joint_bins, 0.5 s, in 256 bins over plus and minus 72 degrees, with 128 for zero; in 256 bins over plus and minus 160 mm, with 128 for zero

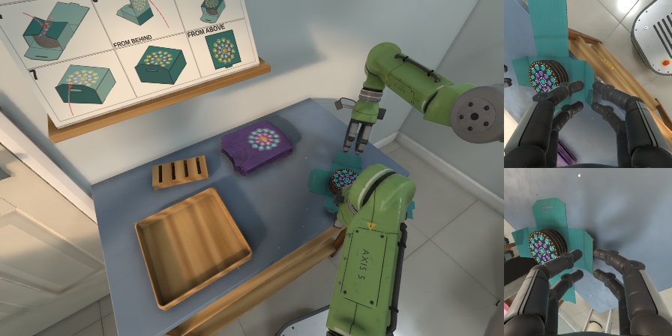R joints 6 37 12 37 63 -134 84, 555 -189 857, -32 25 -91, 72 -56 -40, 16, tips 18 -15 146, 18 16 147, -18 16 147, -18 -15 146. L joints -41 -26 27 104 29 -97 32, 365 -41 857, 32 -25 -91, -72 56 -40, 12, tips 18 14 147, 18 -14 147, -18 -14 147, -18 13 146. Torso joints 775. Base. Camera 159 273 1399, 60 -19 -77, -32 -95 -2

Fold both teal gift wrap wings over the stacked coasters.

127 133 117 124 120 142 118 32 128 128 128 128 128 128 128 128 128 128 128 128 128 133 121 120 121 144 121 25 128 128 128 128 128 128 128 128 128 128 128 128 128 128 128 128
